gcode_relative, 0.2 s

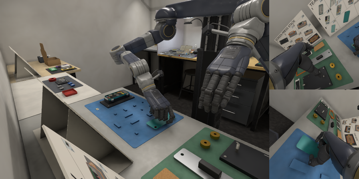R 405 56 9, 0 0 -100, 2 100 0, 35, tips 15 13 111, 15 81 112, 7 44 74, -10 40 66, -22 39 59. L 430 269 192, 0 0 -100, -100 0 0, 96, tips 15 12 123, 21 -106 124, 4 -106 125, -13 -107 122, -28 -104 102. Base. Camera 836 436 386, -57 -73 -38, -77 63 -5

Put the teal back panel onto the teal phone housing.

T1 G91 G1 X0.0 Y-0.1 Z-2.6 A0.0 B0.0 C0.0 S34.5
